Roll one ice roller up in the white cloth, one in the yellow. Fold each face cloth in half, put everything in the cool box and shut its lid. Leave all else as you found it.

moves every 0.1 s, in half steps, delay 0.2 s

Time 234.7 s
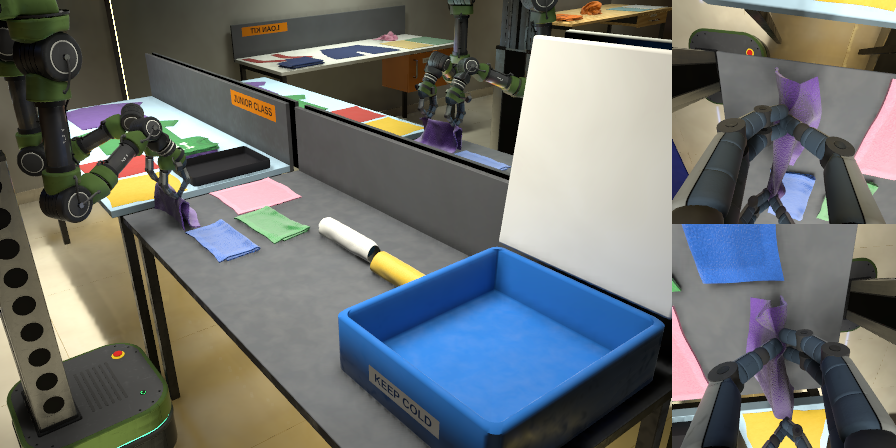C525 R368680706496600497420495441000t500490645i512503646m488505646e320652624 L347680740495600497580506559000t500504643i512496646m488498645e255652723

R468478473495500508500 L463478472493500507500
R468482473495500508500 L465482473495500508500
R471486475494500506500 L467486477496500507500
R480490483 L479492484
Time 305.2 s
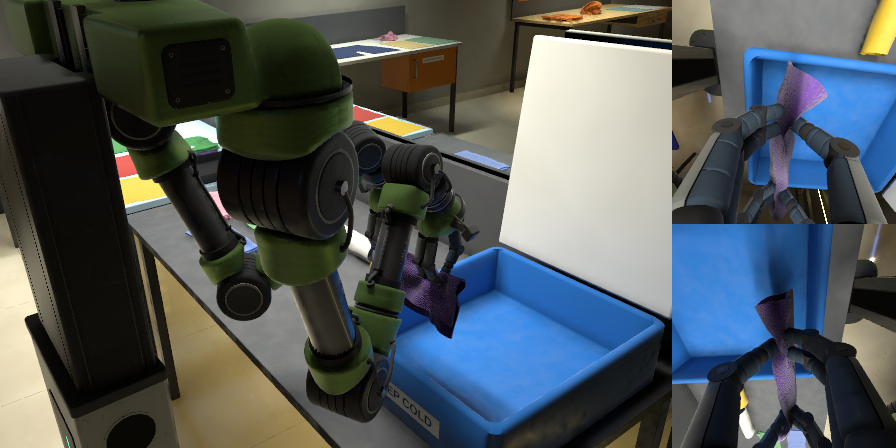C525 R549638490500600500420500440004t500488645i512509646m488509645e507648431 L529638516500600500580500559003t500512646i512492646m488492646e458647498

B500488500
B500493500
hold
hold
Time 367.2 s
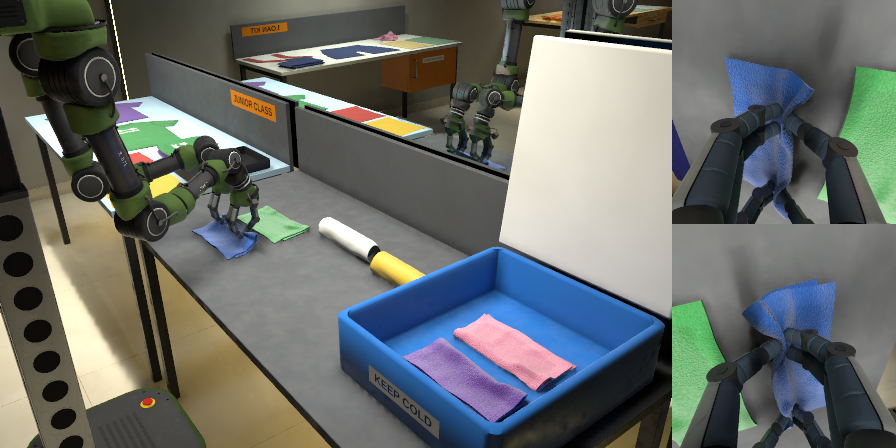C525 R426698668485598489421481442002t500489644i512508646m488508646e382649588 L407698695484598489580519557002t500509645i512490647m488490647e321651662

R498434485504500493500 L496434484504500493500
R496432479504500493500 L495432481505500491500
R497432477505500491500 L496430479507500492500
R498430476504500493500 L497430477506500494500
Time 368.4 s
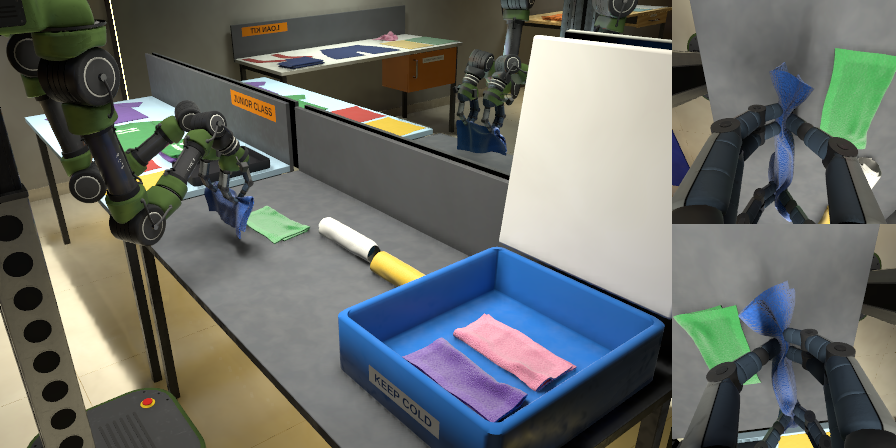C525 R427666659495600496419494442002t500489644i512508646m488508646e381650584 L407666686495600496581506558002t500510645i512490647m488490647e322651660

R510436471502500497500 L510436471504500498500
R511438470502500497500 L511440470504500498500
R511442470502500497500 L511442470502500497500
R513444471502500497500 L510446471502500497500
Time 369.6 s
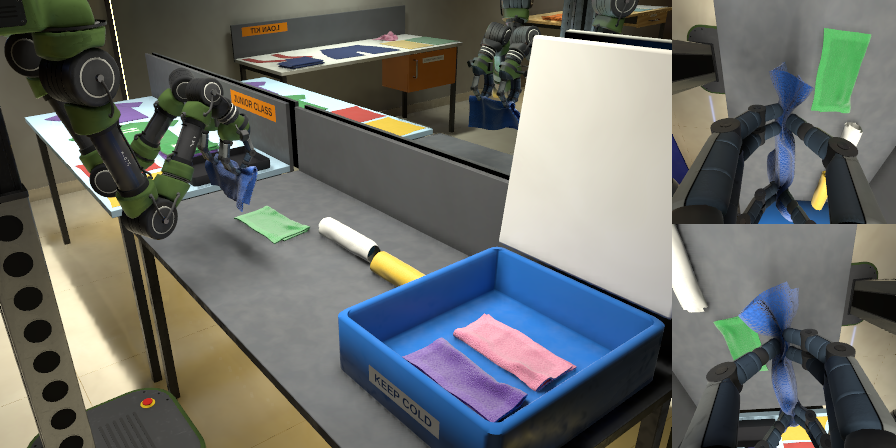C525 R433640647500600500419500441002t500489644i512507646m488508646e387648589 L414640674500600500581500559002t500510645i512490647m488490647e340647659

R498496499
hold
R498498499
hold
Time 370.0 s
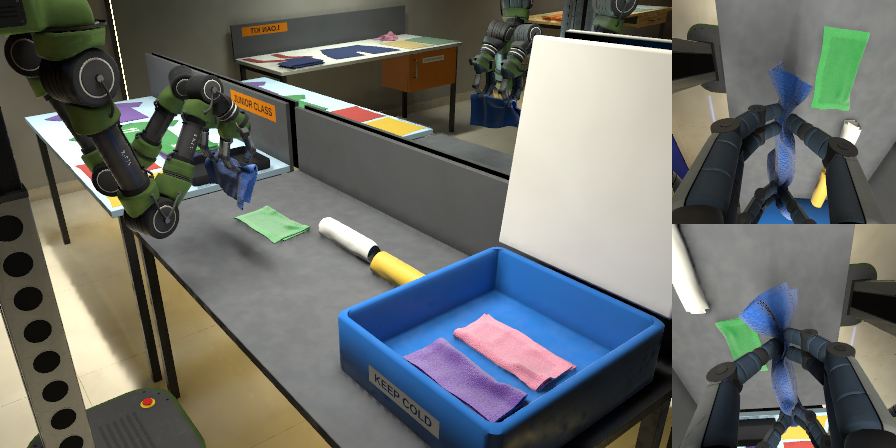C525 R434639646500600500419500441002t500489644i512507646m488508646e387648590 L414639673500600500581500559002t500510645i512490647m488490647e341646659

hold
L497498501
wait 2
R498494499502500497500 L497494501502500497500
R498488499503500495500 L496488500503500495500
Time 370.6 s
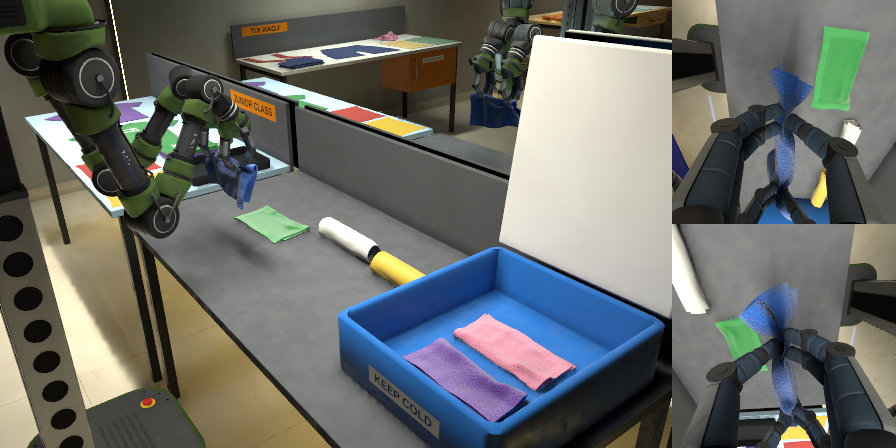C525 R434639646500600500419499441002t500489644i512507646m488508646e388648590 L414639673500600500581500559002t500510645i512490647m488490647e341646659

R497480498505500491500 L496480500504500493500
R497476498505500491500 L497476498507500492500
R497476498505500491500 L497476498507500492500
R498480499506500494500 L497478498506500494500
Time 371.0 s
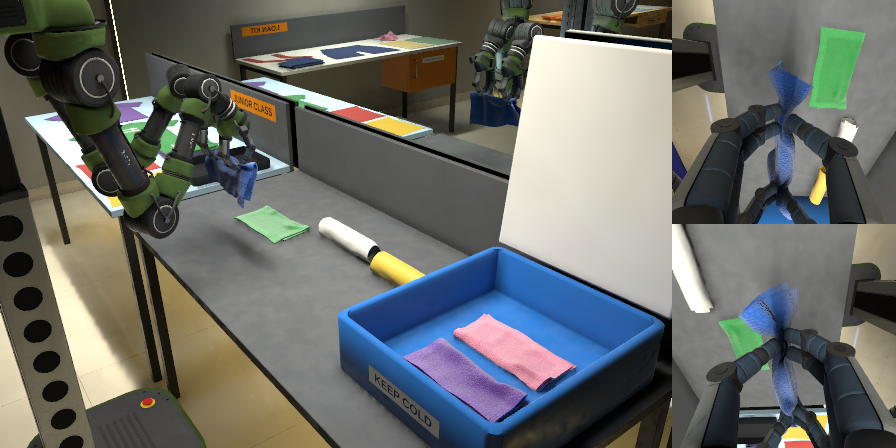C525 R434637646502600501419503441002t500489644i512507646m488508646e387648590 L414637673502600501581497559002t500510645i512490646m488490647e341646658

R498486499 L497484501503500495500
R498492499502500497500
hold
hold
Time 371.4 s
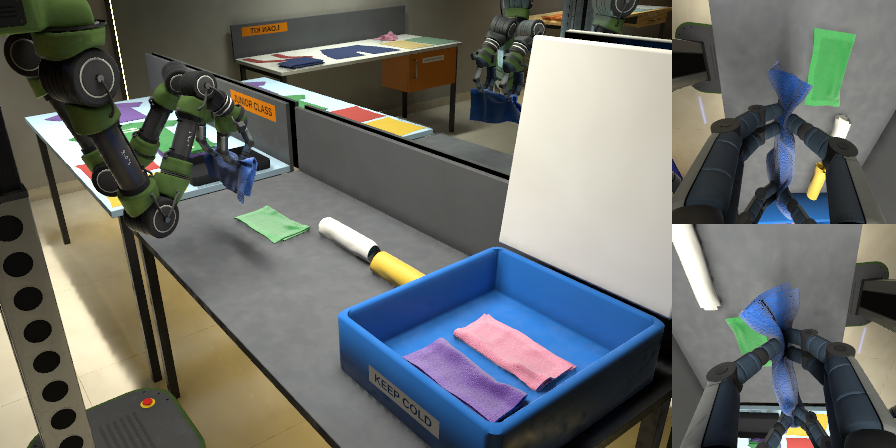C525 R434634646505600504419507442001t500489644i512507646m488508646e387648590 L414634673506600504581493558002t500510645i512491646m488491647e341646658

hold
hold
B500497500
B500493500
R499498497 B500487500
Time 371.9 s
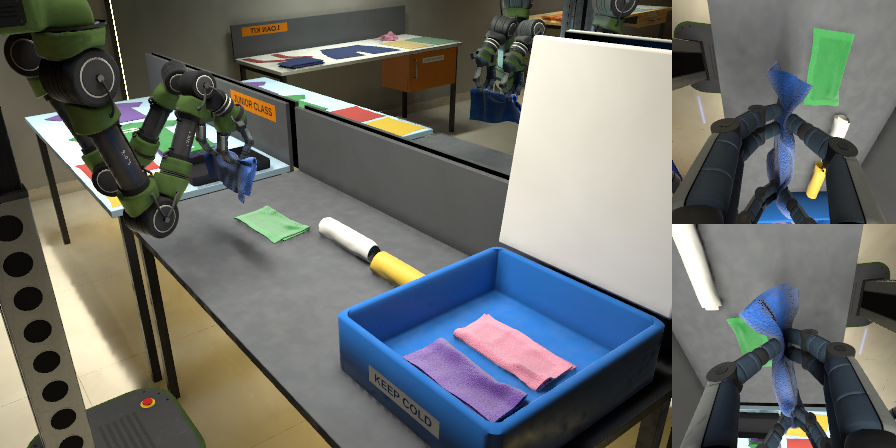C525 R434634646506600504419507442001t500489644i512507646m488508646e387648590 L414634673506600504581493558002t500510645i512491646m488491647e341646658

B500481500
B500475501
B500470501
B500465501
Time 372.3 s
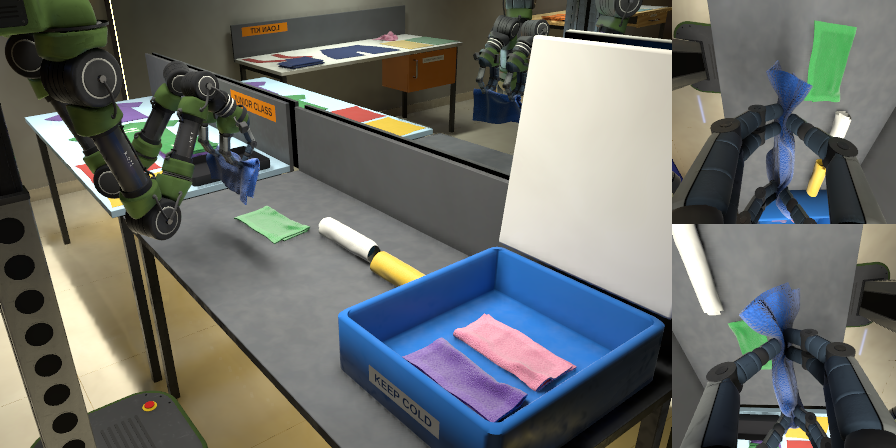C525 R437634642506600504419507441001t500489644i512507646m488508646e390648587 L417634669506600504581493558002t500510645i512491646m488491647e344646654

B500461500
B500456500
B500451501
B500447501
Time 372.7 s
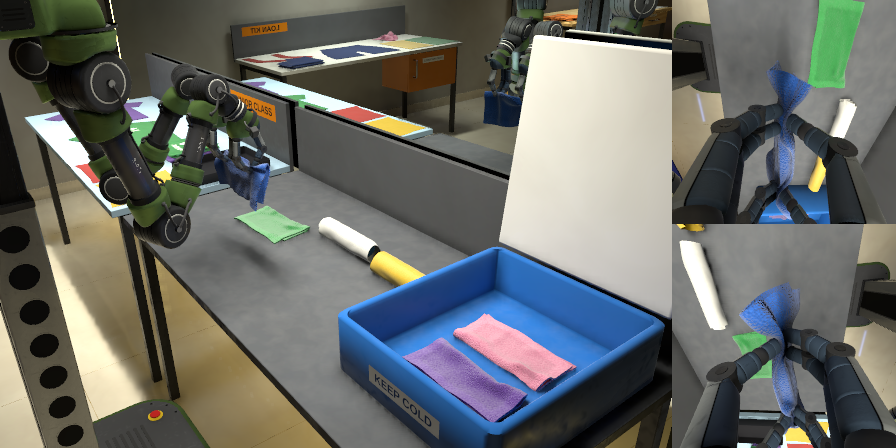C525 R445634630506600504419507441001t500489644i512507646m488508646e398648575 L426634657506600504581493559002t500510645i512491646m488491647e352646643

B500443501
B500440501
B500436501
B500433501
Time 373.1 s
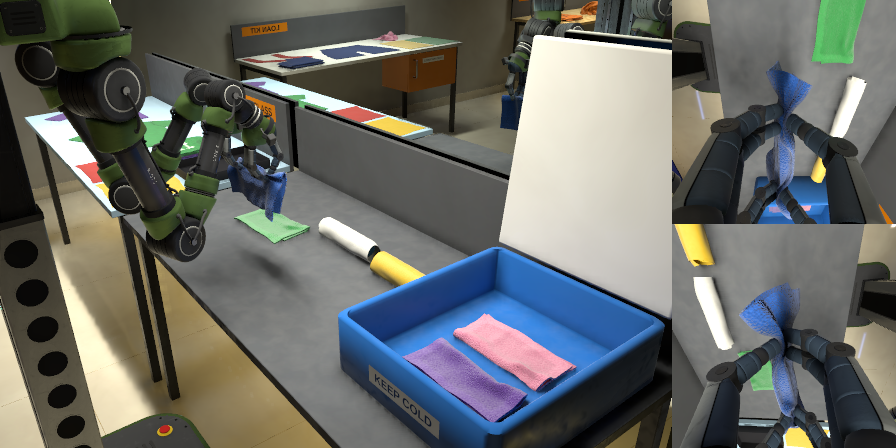C525 R458634612506600504419507441001t500489644i512507646m488508646e410648558 L438634639506600504581493559002t500510645i512491646m488491647e364646626

B500431501
B500429501
B499427501
B499425501
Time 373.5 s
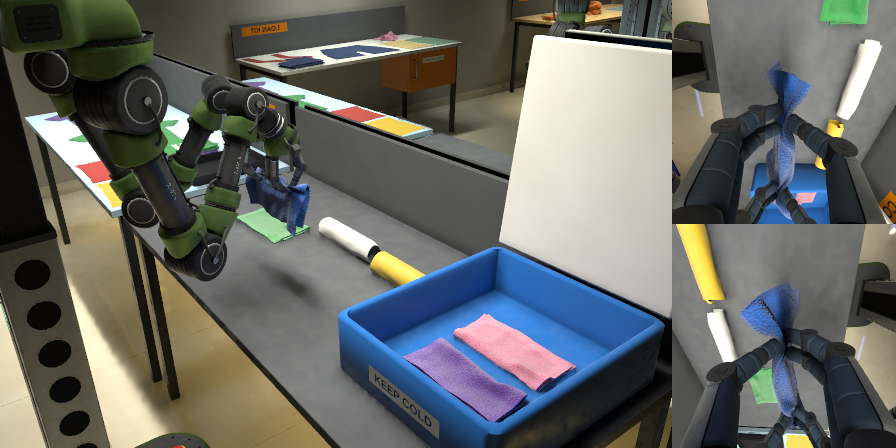C525 R475634590506600504420507441001t500489644i512507646m488508646e427648536 L455634617506600504580493559002t500510645i512491646m488491647e380646604

B500425501
B500424501
B500424502
B500425502
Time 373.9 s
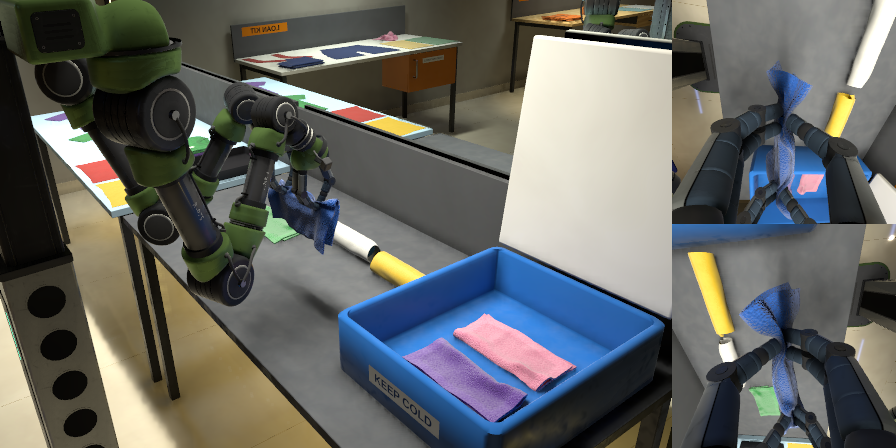C525 R492634565506600504420507441001t500489644i512507646m488508646e444648512 L472634592506600504580493559002t500510645i512491646m488491647e398646579

B500426501
B500427501
B500428501
B500430501
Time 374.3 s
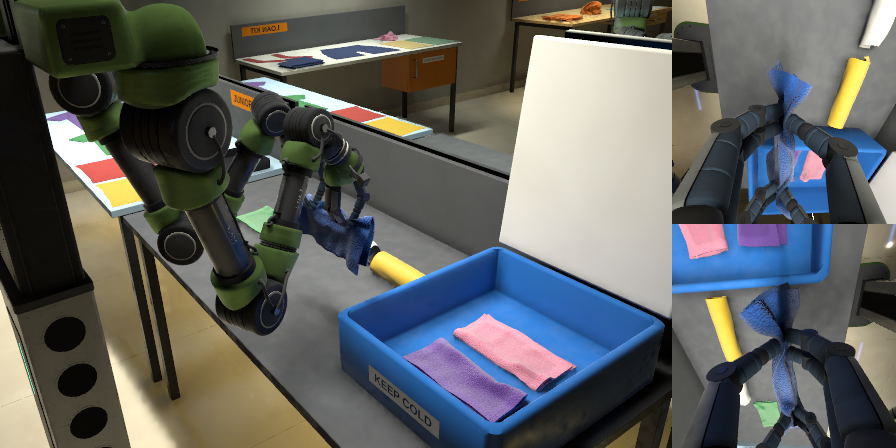C525 R511634541506600504420507440001t500489644i512507646m488508646e463648487 L491634567506600504580493560002t500510645i512491646m488491647e416646554

B500433501
B500436501
B500439501
B500442501
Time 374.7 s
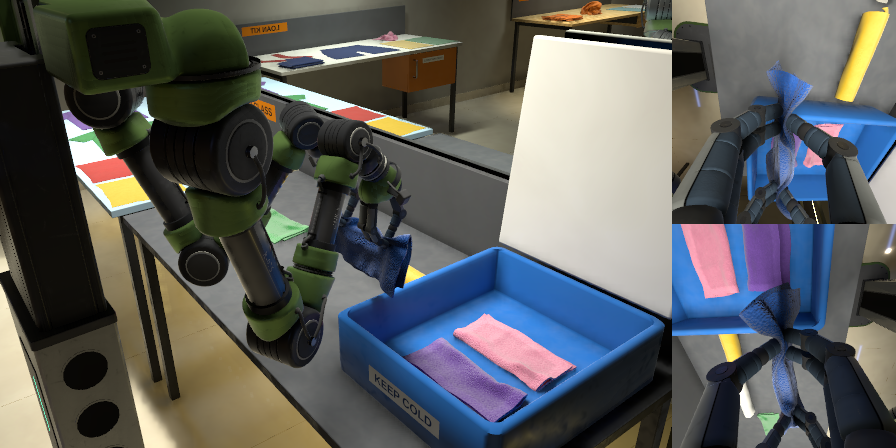C525 R528634518506600504420507440001t500489644i512507646m488508646e480648464 L507634544506600504580493560002t500510645i512491646m488491647e433646531

B500446501
B500450501
B500454501
B500459501
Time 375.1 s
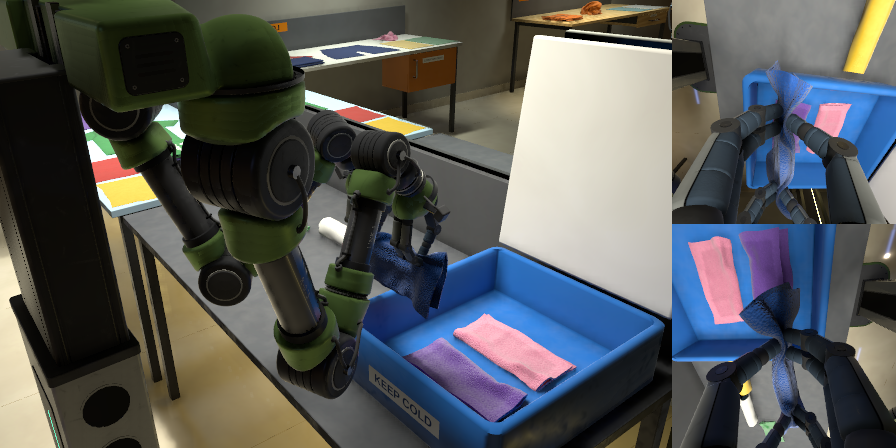C525 R542634499506600504420507440001t500489644i512507646m488508646e495648445 L521634526506600504580493560002t500510645i512491646m488491647e447646511

B500464500
B500470500
B500475500
B500480501
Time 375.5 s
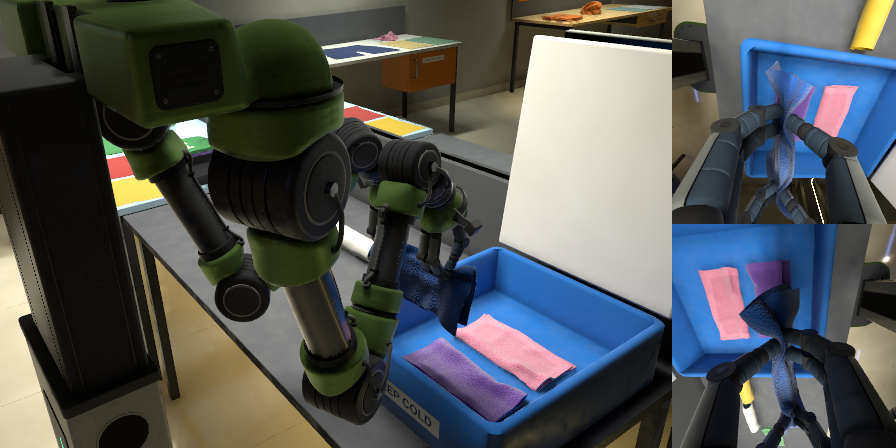C525 R552634486506600504420507440001t500489644i512507646m488508646e505648431 L531634513506600504580493560002t500510645i512491646m488491647e458646497

B500485501
B500491500
hold
hold
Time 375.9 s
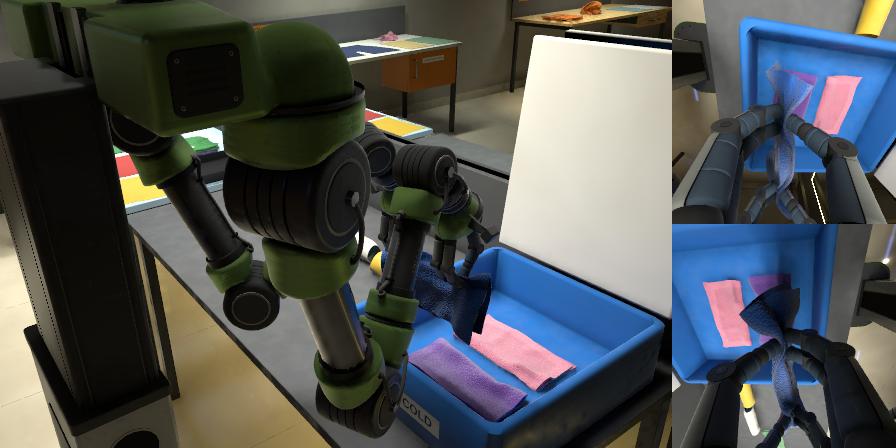C525 R556634481506600504421507440001t500489644i512507646m488508646e510648424 L535634507506600504579493560002t500510645i512491646m488491647e463646491

hold
hold
hold
hold
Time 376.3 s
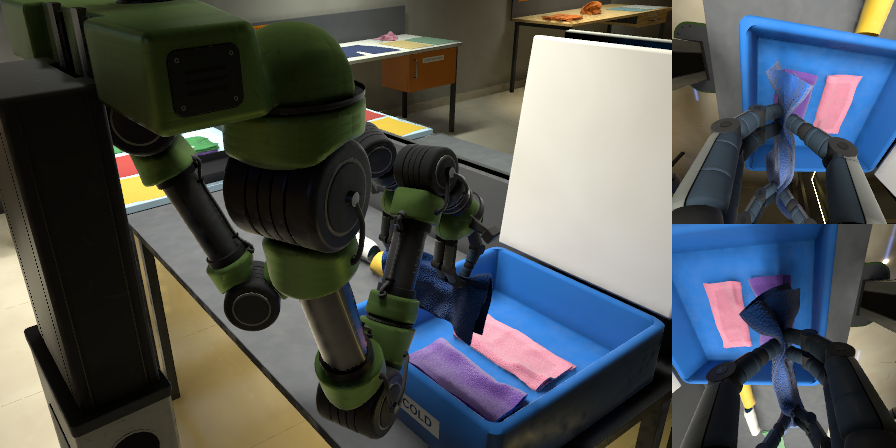C525 R556634481506600504421507440001t500489644i512507646m488508646e511648423 L535634507506600504579493560002t500510645i512491646m488491647e464646490

R499510494499500502500 L499508494499500502500
R496520491 L498516492
R497530486498502503500 L498526489498502503500
R496534483498502503500 L497530486498502503500
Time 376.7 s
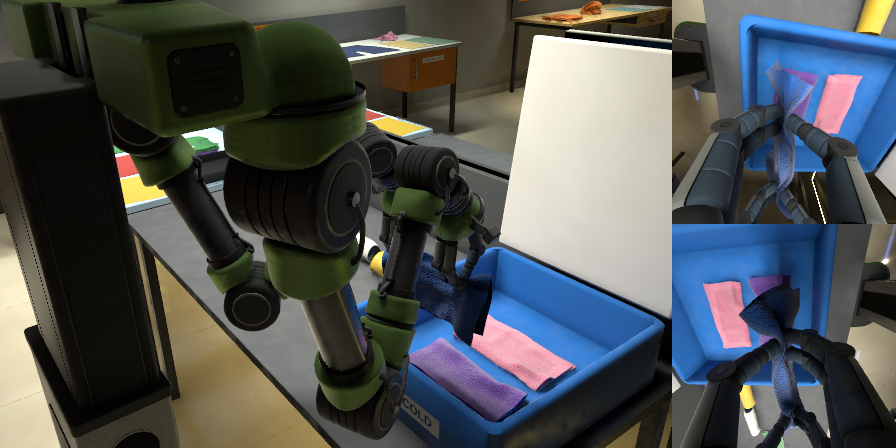C525 R556634480506600504421507440001t500489644i512507646m488508646e511648423 L536634506506600504579493560002t500510645i512491646m488491647e463646490

R496540481497502505500 L498534485497502505500
R497542482 L499538483497500505500
R497546482497500505500 L499538483497500505500
R496546483497500505500 L498540485497500505500
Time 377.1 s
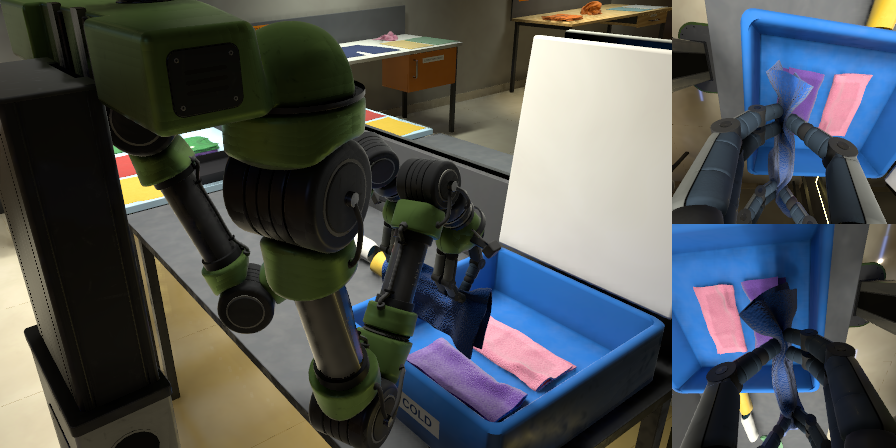C525 R556640478503600502420504440001t500489644i512507646m488508646e509649419 L536639504503600502580496560002t500510645i512491646m488490647e461647489

R496550483496502507500 L498542485496502507500
R496552483496502507500 L497544486496502507500
R496554483496502507500 L498544485496502507500
R495554485496500507500 L497546486494500506500
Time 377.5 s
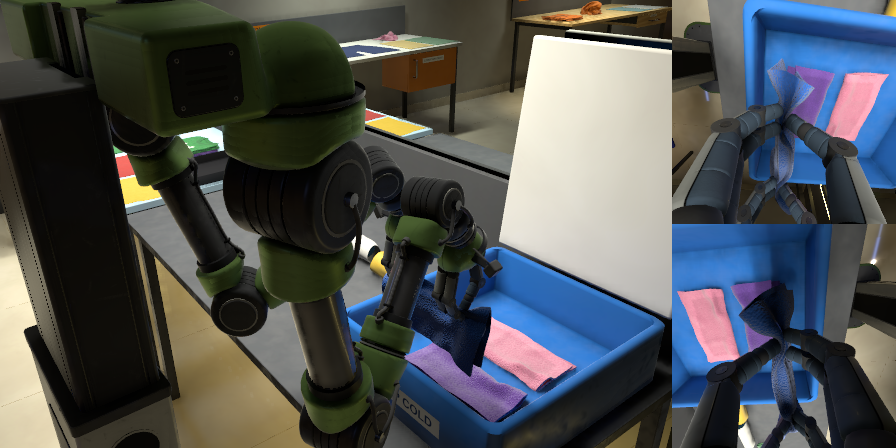C525 R555648475500600500420500441001t500489644i512507646m488508646e505651413 L536646502500600500581500559002t500510645i512491646m488490647e458648489

R497558486493500507500 L495548485494500506500
R497560486493500507500 L495550485493500507500
R496562488492500509500 L497550486495500508500
R496564488494500510500 L497550486495500508500
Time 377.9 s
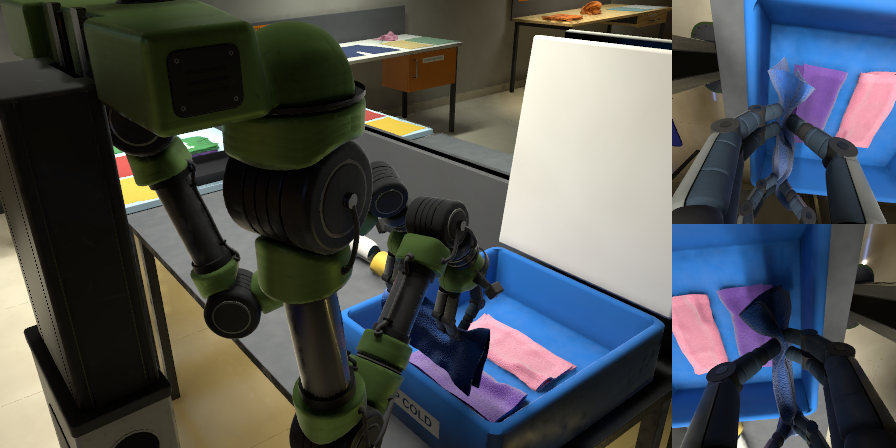C525 R555657473496600497419495441001t500489644i512507646m488508646e502652409 L535653499496600497581505559002t500510645i512491646m488490647e455649488

R498564489494500510500 L496550488495500508500
R498562492494500510500 L496548488493500507500
R499558494492500509500 L498546492492500509500
R499554497492500509500 L500542496492500509500
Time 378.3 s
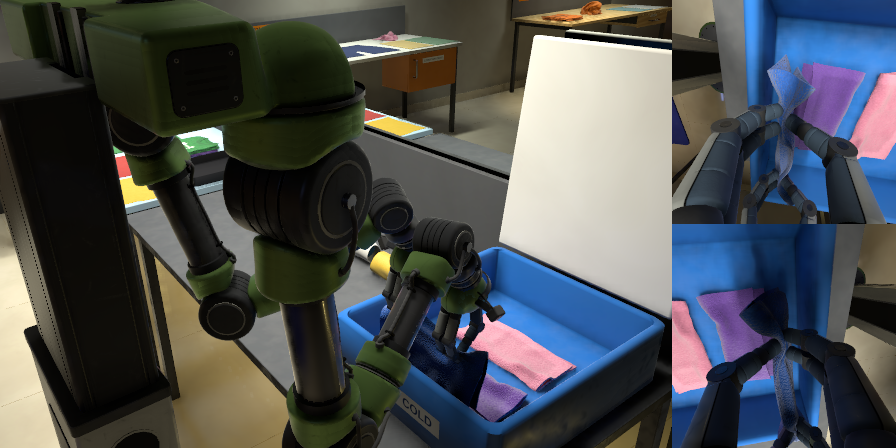C525 R555667471490599493420488441001t500489644i512507646m488508646e500652405 L535662497491599494580511559002t500509645i512491646m488490647e453649488

R505548503492500509500 L503536502494500510500
R512542508494500510500 L508532505494500510500
R516536512494500510500 L514528511495500508500
R519534515495500508500 L517528514493500507500
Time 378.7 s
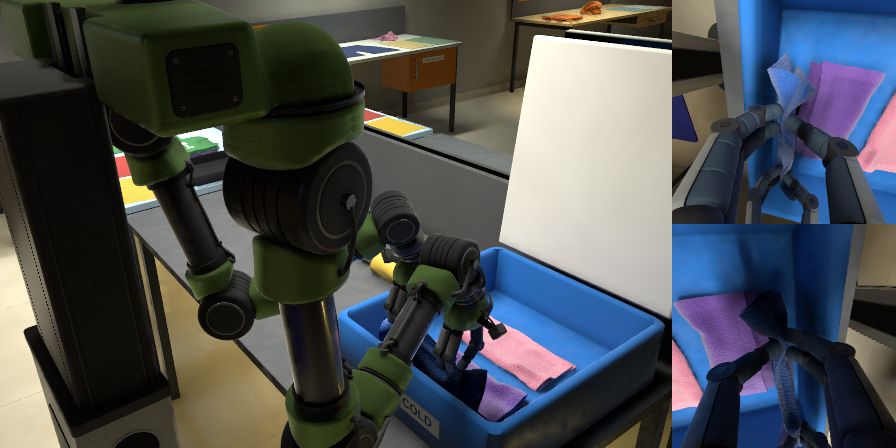C525 R555676471485598489421481442001t500490644i512508646m488508646e500652405 L535669497486598490580518558002t500509645i512491646m488490647e452650488

R521530516494500506500 L518530516494500506500
R521528516494500506500 L518530516494500506500
R523522517 L520530517
R524522515498500503500 L521528518498500503500
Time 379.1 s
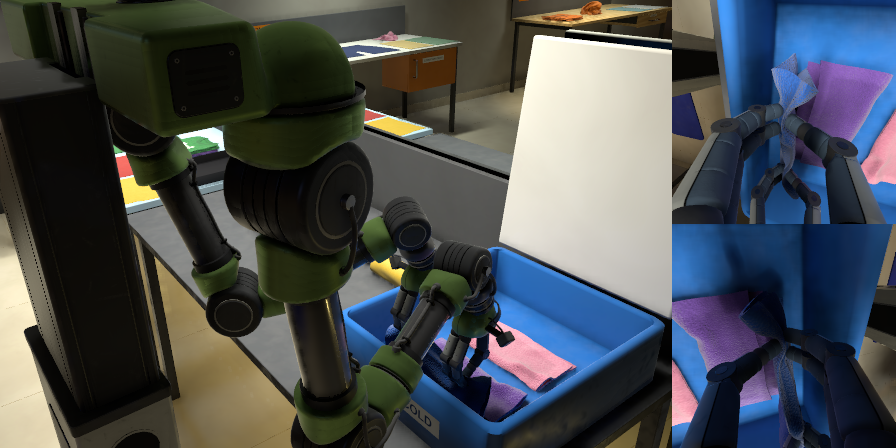C525 R558682473480597485422475443001t500490644i512508646m488508646e503652408 L538674499481597486579523557001t500509645i512491646m488490647e455649489

R525520516 L521528518
R524518515 L521528518
R523516517 L520528517
R523514517501500498500 L520528517
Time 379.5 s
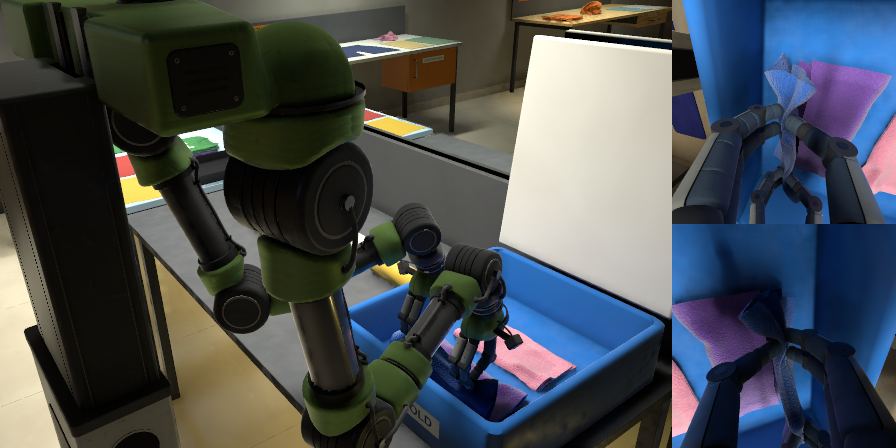C525 R562685476478596484422473443001t500490644i512508646m488508646e506651412 L542678501479597485578526557001t500509645i512491646m488490647e458648491

R523514517 L520526517
R522512514502500497500 L520526517
R522512514 L520524517
R522512514503500495500 L518524516501500498500
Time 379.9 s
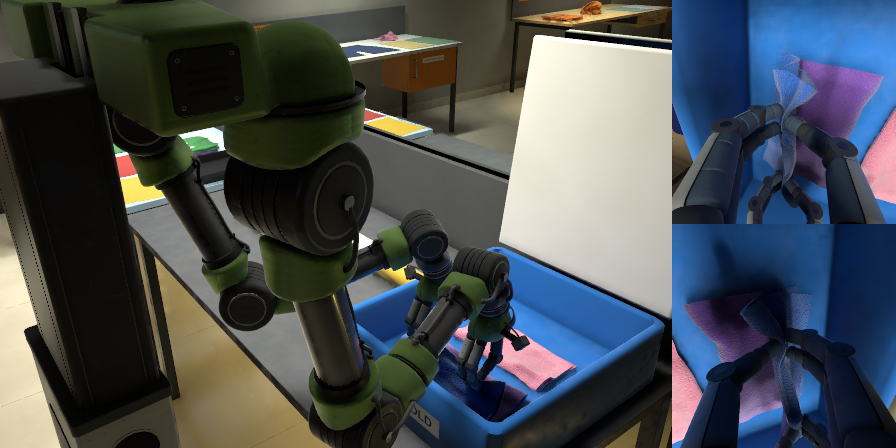C525 R566688479478596484422473443001t500490644i512508646m488508646e509650414 L546683504479597485578526557001t500509645i512491646m488490647e460647491

R519512515503500495500 L518522516502500497500
R519510515503500495500 L518522516503500495500
R517510514503500495500 L519520515504500493500
R519508512504500493500 L519518515504500493500
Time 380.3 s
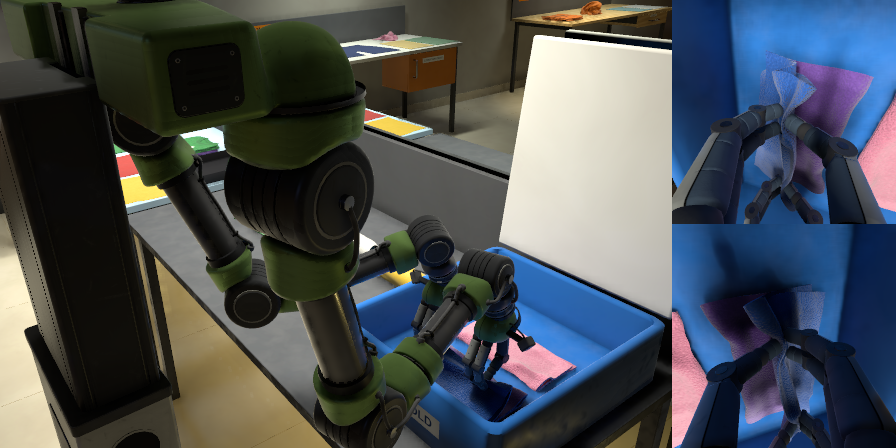C525 R570690481480597485422475443001t500490644i512508646m488508646e510650416 L549687507480597485578525557001t500509645i512491646m488490647e463646492

R519508512504500493500 L517516514504500493500
R517508511505500492500 L517514514505500492500
R516506512505500492500 L514514511505500492500
R514506511508500491500 L514512511508500491500
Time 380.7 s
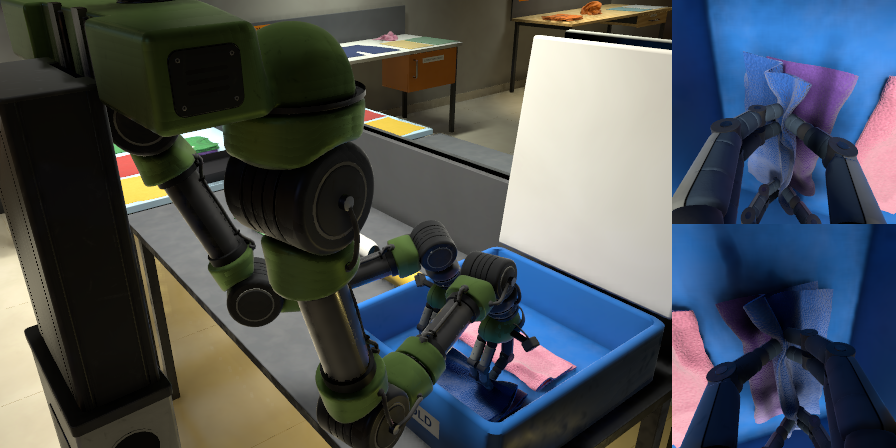C525 R573692483483598487421479442001t500490644i512508646m488508646e511649417 L552690509483598487579521557001t500509645i512491646m488490647e464646493

R512506510508500491500 L512512510508500491500
R512506508509500489500 L511508509509500489500
R512504508508500488500 L511508509508500488500
R510504506506500490500 L509506508508500488500
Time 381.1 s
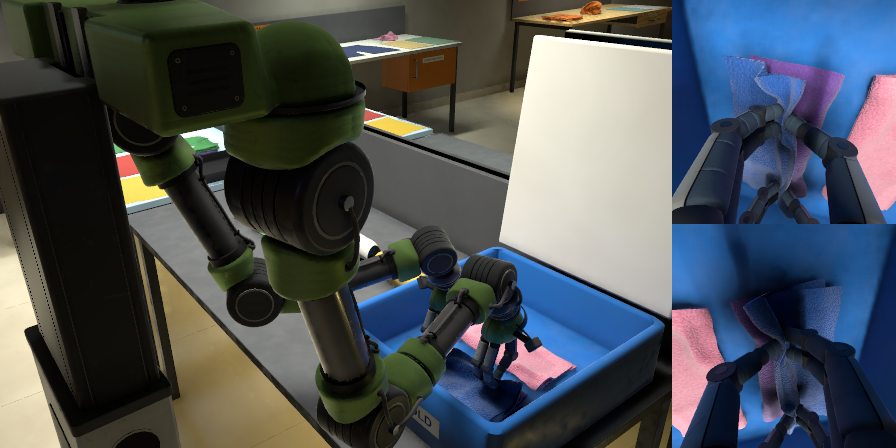C525 R576693485487599491420485441001t500490644i512508646m488508646e511649417 L555692512487599491580516558001t500509645i512491646m488490647e463646493

hold
R502500504 Li500519491
hold
R500498500501500498500
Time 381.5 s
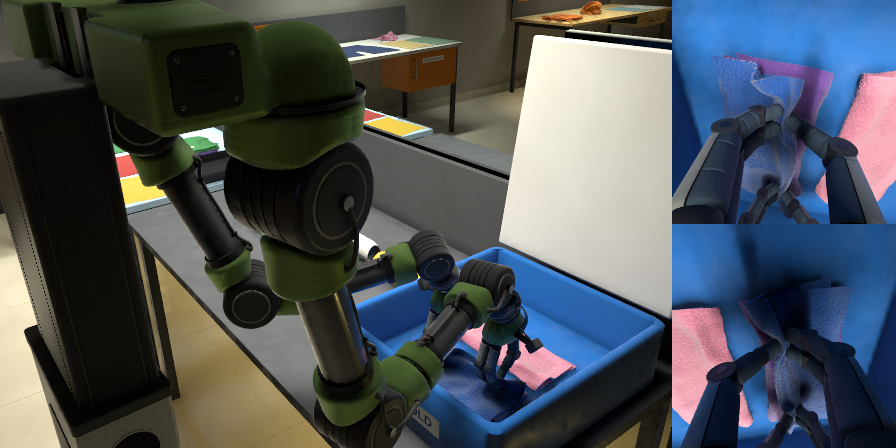C525 R577694487492600494420490441001t500490644i512508646m488508646e510650416 L557693513492600495581509559001t500509645i512491646m488491647e462646492

hold
hold
hold
L501500503
R500498500 L504500505
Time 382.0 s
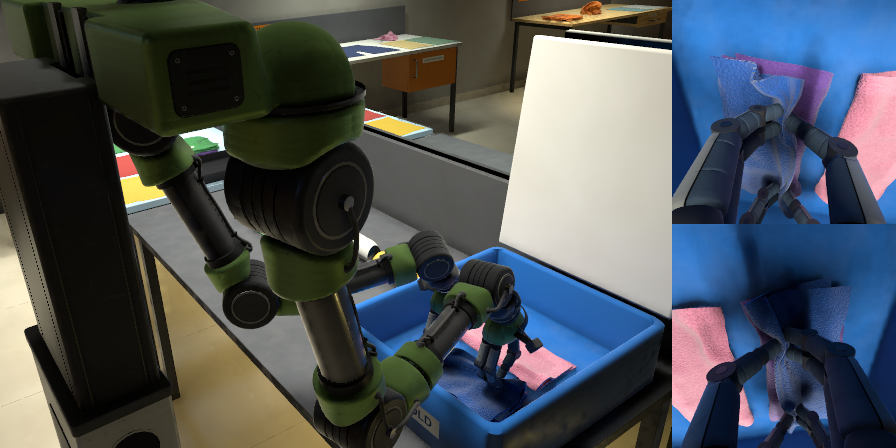C525 R578694487493600495420491441001t500490644i512508646m488508646e510650416 L557694513493600495581509559001t500509645i512491646m488491647e462647492

R502498501 L507498507
R503498502 L509498508
L509498508500498500500
R502498501 L507498507
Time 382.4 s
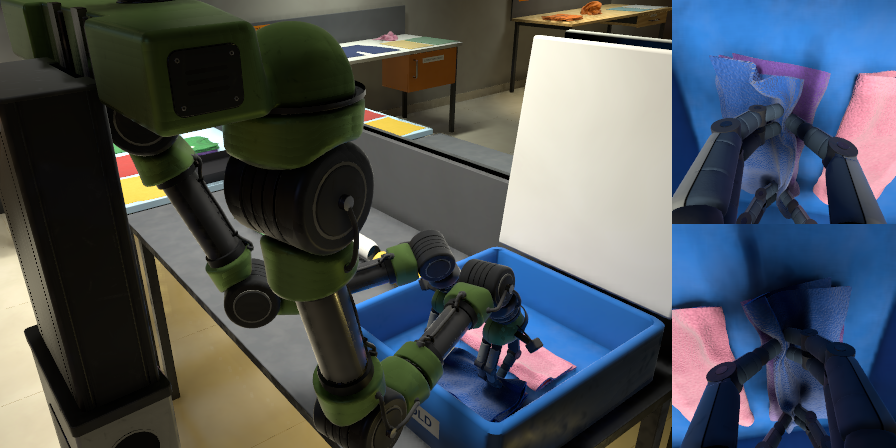C525 R578694487493600495420491441001t500490644i512508646m488508646e510650416 L558694514493600495581509559001t500509645i512491646m488491647e462646493

hold
hold
L499498502501500498500
hold
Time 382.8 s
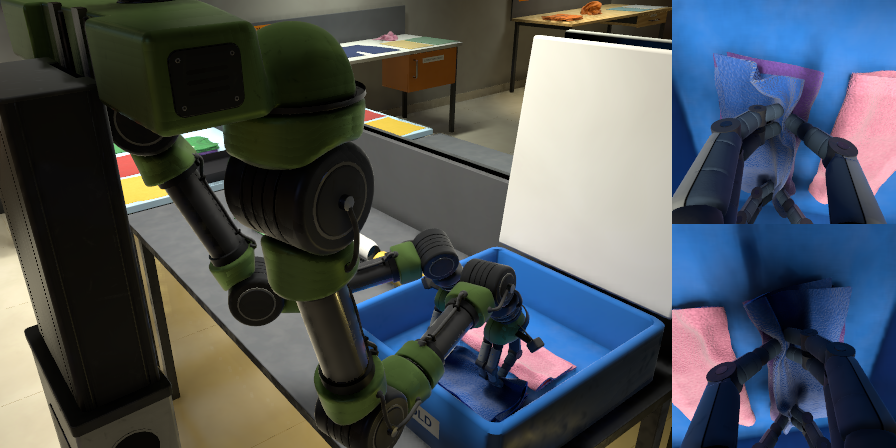C525 R578694487493600495420491441001t500490644i512508646m488508646e511650416 L559694515493600495580509559001t500509645i512491646m488491647e464646493

hold
L498500499
R500498500501502498500t500520490i500484492m500484492 Lt500478487i500517492m500518491
R501498503502502497500t500507496i500496497m500496497 L500500500501500498500t500491494i500505496m500506496
R502496504503502495500t500489501i500514500m500513500 L501498503503500495500t500511500i500488500m500489500
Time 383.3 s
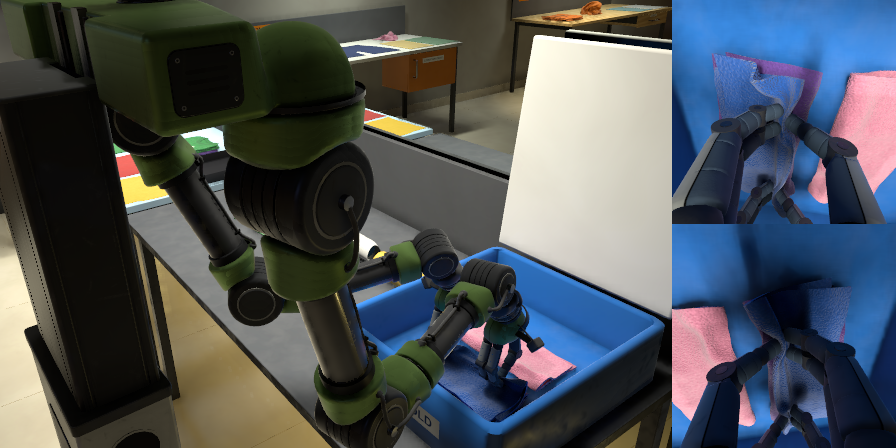C525 R578694487493600495420491441001t500490644i512508646m488508646e511650416 L559693515493600495580509559001t500509645i512491646m488491647e464646493

R504496505504500493500t500480502i500521501m500521501 L502498504504500493500t500521500i500479500m500480500
R505496503506500490500t500478502i500522501m500522501 L502496504508500491500t500523501i500478501m500479500
R505496503509500487500i500514500m500514500 L505494503510500488500t500516501i500485501m500486500
R503496502511500486500t500495500i500506500m500505500 L505494503511500486500t500505500i500495500m500495500
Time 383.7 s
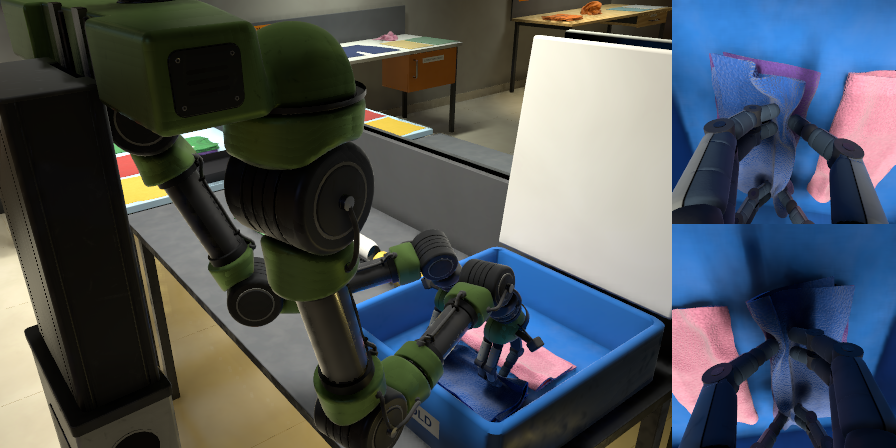C525 R579693488495600496419494442018t500482644i512517646m488517646e510650416 L560694515495600496580507559017t500517645i512483646m488483646e463646493

R503496502511500486500i500501500 L505496503510500485500
R504494505511500486500 L505496503510500485500i500501500
R506494506512500484500t500501500 L507494504511500483500
R506494506511500483500 L506494506512500484500
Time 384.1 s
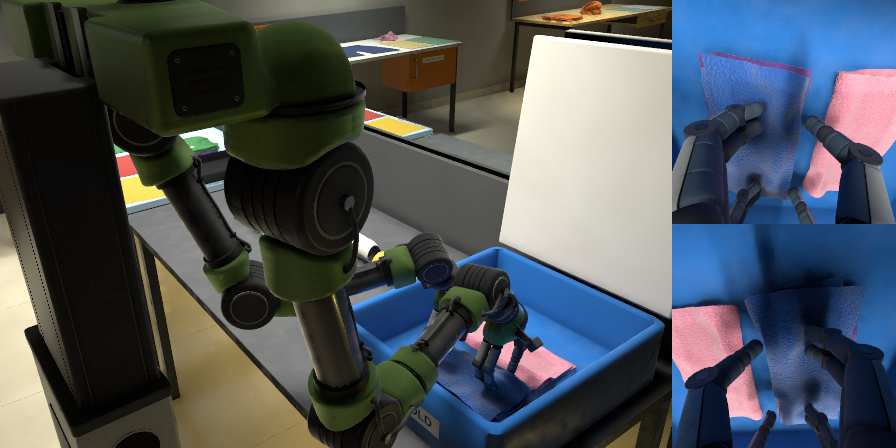C525 R580693489502600501419502441045t500468645i512530647m488530646e508651413 L561693516502600501580498559045t500532645i512470646m488470646e461647492

R506494506511500483500 L506494506512500484500
R506494506511500483500 L506492506512500484500
R507494504512500484500 L508492505512502484500
R508492505511500486500 L507494504511502486500
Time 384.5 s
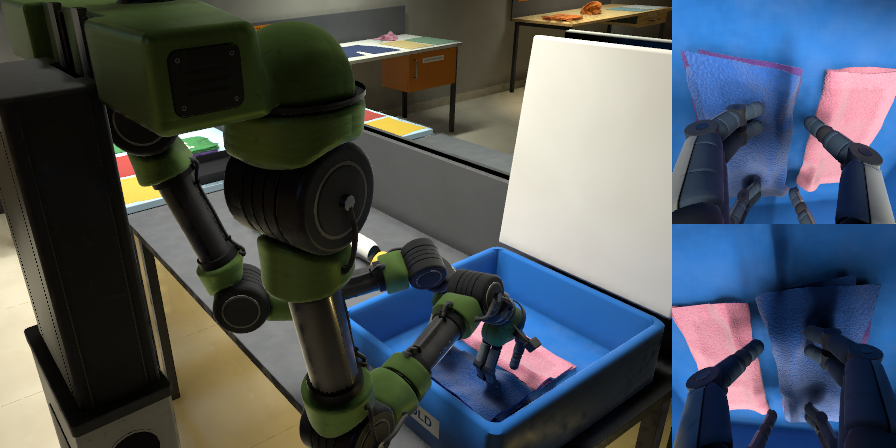C525 R582692490510599508420513442044t500469645i512530647m488530647e505651410 L562692517510599507580487559044t500531645i512470646m488470646e457648491

R508492505510500488500 L508494505509500487500
R507494504508500488500 L506494506506500490500
L504496505504500493500
hold
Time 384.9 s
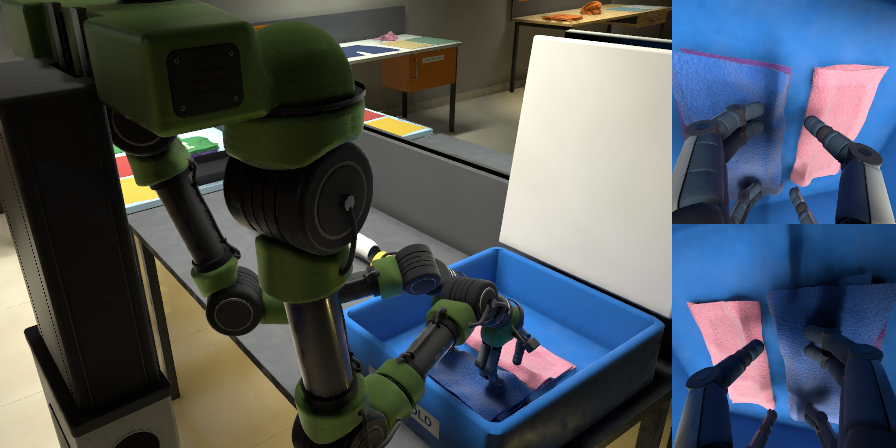C525 R583691491518597513421523443044t500469645i512530647m488530647e503652408 L564691518518597514579477557044t500531645i512470646m488470646e454649490

hold
L498498499
hold
hold
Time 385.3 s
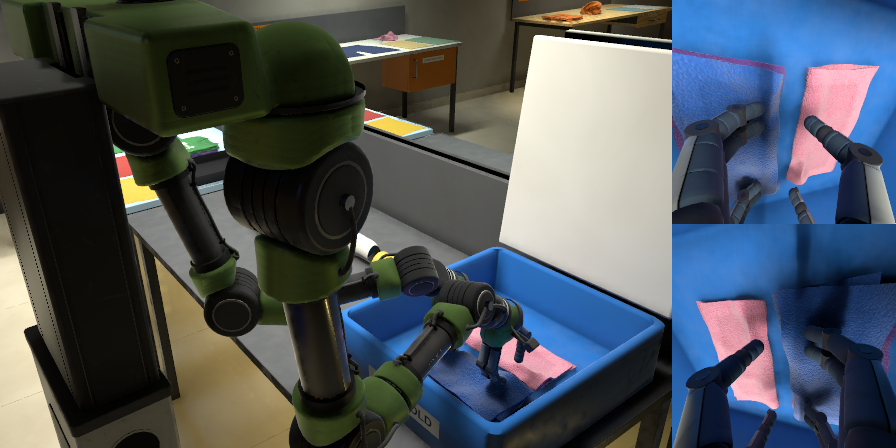C525 R584691491522596516422527443044t500469645i512530647m488530647e502652407 L565691519521597515578474557044t500531645i512470646m488470646e454649490

R499488502499500502500 L500490500
R501478503498500503500 L501478503498500503500
R503464507497500505500 L503466507497500505500
R505458510496500507500 L504456509494498506500
R505452515495500508500 L504452512493498507500
R505448518492498509500 L505448515493500507500
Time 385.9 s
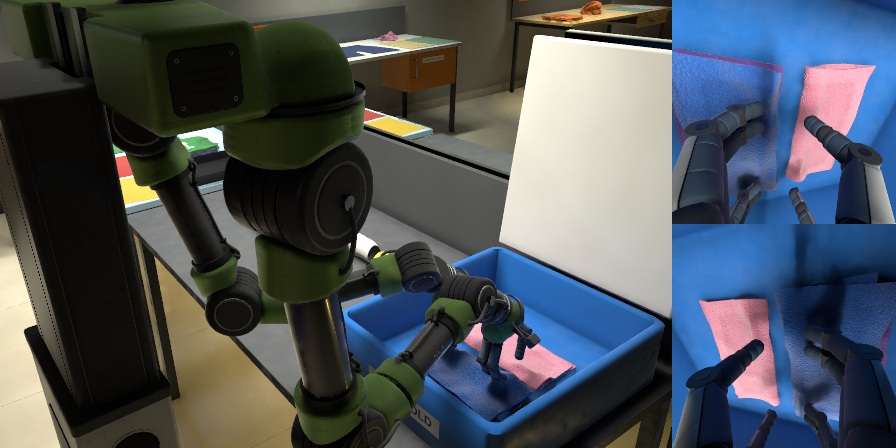C525 R584688492520597515422525443044t500469645i512530647m488530647e503652408 L565689519520597515578475557044t500531645i512470646m488470646e455649491

R506446520492498509500 L504448519494500510500
R506446525494498510500 L506446525494500510500
R506450528494500510500 L504450527494500510500
R507454530494500510500 L505452529492500509500
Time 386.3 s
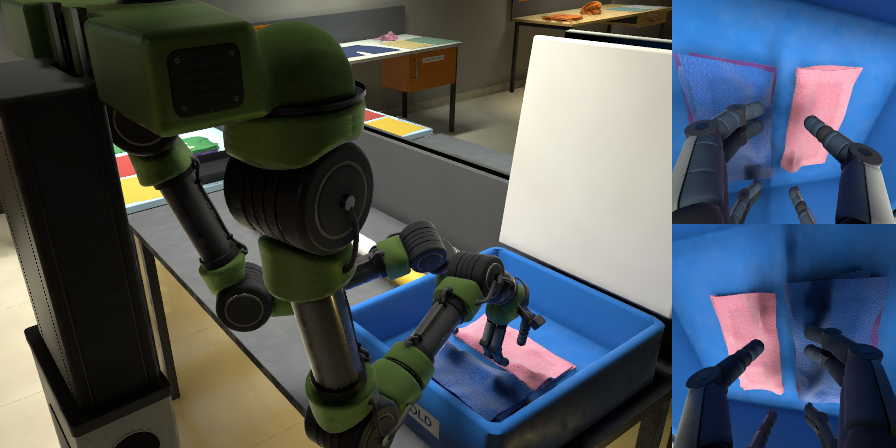C525 R585681494516598511421519442044t500469645i512530647m488530647e508650414 L566681521516598511579481558044t500531645i512470646m488470646e459647492

R506456535492500509500 L505456534494500510500
R506460539492500509500 L504458538494500510500
R505462544494500510500 L503462544494500510500
R505464548494500510500 L502466549495500508500
